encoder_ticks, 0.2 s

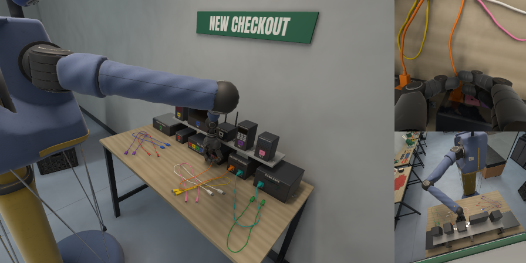R joints 83 50 -109 92 -68 -12 39, 759 -425 37, 4 -10 -99, -5 99 -10, 0, tips 0 -12 158, 15 3 160, -15 13 161. Torso joints 830. Base. Camera -145 -1050 787, 68 58 -45, 67 -74 6
2988,2615,811,3096,1271,1916,2497,0,0,-12,158,15,3,160,-15,13,161,830,0,0,2048

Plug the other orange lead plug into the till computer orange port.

2989,2611,812,3089,1269,1919,2496,0,0,-4,152,15,-2,155,-15,4,155,830,0,0,2048
